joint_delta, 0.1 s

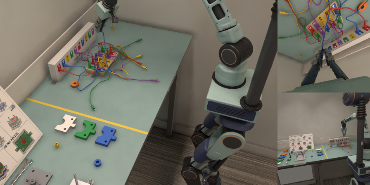R joints 25 35 38 82 -46 50 -131, 702 -52 1126, 44 -19 -88, 37 93 -1, 10. Torso joints 406. Base. Camera 27 1138 1928, 27 -69 -68, -93 -36 0

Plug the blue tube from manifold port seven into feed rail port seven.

R495526472551389383459490 B500500500
